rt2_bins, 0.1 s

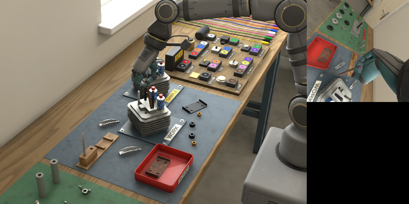R 500 113 222, 0 -18 -98, 42 89 -17, 0, tips 14 30 90, 16 45 92, 5 37 53. Base. Camera 9 1082 887, 36 -75 -55, -90 -44 2

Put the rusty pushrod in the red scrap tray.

0 121 132 123 125 136 162 255 128 128 128 128 128 128 128 128 128 128 128 128
